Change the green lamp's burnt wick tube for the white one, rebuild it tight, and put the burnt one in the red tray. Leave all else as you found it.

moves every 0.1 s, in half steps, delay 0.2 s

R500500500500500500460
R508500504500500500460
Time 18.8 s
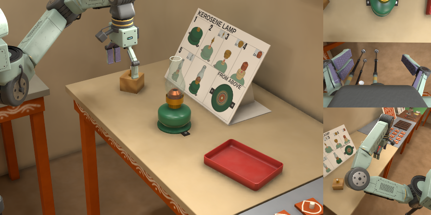C529 R474677622500600500555500416120e420650686

R521502508500500500460
R545506517500500500460
R572508527500500500464
R589508534
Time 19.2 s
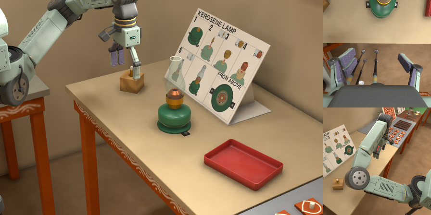C529 R476677623500600500555500416106e421650686

R597510538
R597508540
R592506544
R578504544
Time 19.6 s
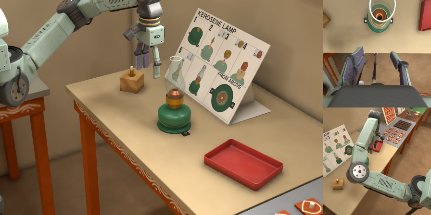C529 R494679630499600500555500416071e429652682

R561502539
R543500528
R529500518
R516500511
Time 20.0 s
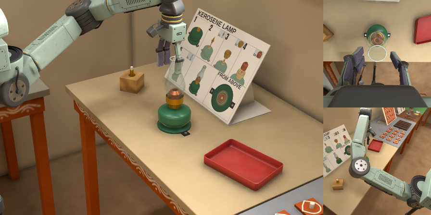C529 R510680639499600499555500416070e437653678

hold
hold
R499500498500500500460
R500500500500500500460
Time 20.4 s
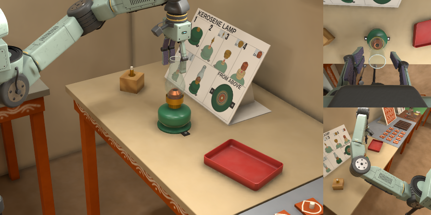C529 R514680641500600500555500416070e439653676

R500500500500500500460
hold
hold
hold
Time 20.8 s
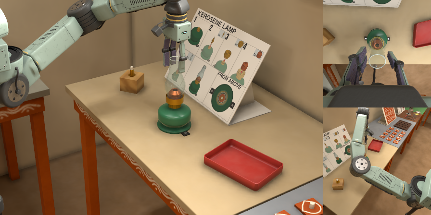C529 R514680641500600500555500416052e439653676

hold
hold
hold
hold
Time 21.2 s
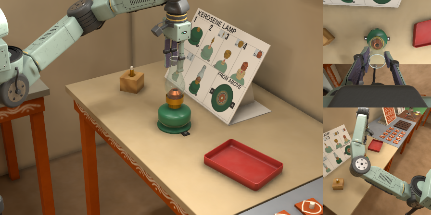C529 R514680641500600500555500416039e439653676

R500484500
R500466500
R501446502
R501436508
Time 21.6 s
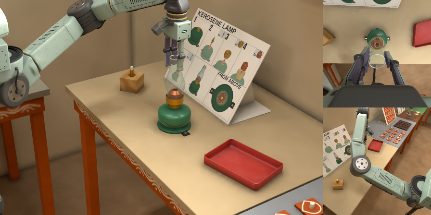C529 R514677641500600500555500416039e439653676

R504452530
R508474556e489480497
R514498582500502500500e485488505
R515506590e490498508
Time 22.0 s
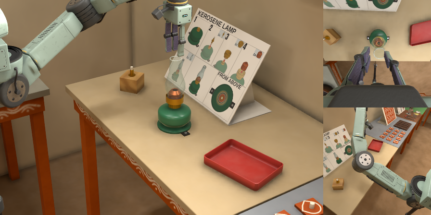C529 R515667645500600500555500416035e439647672

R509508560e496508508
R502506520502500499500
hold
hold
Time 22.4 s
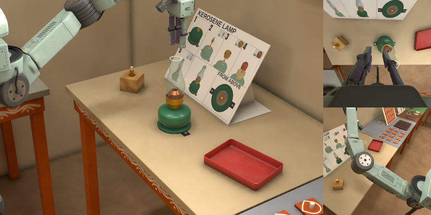C529 R517668660500600499554499416029e437647673

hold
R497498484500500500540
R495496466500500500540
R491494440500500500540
